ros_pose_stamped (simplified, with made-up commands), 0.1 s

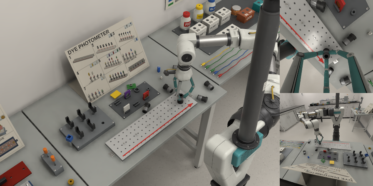R 487 -218 56, 0 0 -100, 39 -92 0, 19, tips 0 -16 200, 14 8 199, -14 9 200. Base. Camera -278 704 1406, 51 -43 -75, -65 -76 0
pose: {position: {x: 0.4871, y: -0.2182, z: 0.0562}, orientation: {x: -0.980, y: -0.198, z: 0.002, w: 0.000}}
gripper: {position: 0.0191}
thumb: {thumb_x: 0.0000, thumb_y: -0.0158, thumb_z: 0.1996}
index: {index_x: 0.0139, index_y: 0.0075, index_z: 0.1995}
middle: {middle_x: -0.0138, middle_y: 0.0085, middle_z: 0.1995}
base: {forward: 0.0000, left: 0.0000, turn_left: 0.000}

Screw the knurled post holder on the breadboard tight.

pose: {position: {x: 0.4866, y: -0.2177, z: 0.0569}, orientation: {x: -0.991, y: 0.136, z: 0.003, w: 0.001}}
gripper: {position: 0.0042}
thumb: {thumb_x: 0.0000, thumb_y: -0.0045, thumb_z: 0.1968}
index: {index_x: -0.0005, index_y: 0.0020, index_z: 0.1945}
middle: {middle_x: -0.0021, middle_y: -0.0010, middle_z: 0.1945}
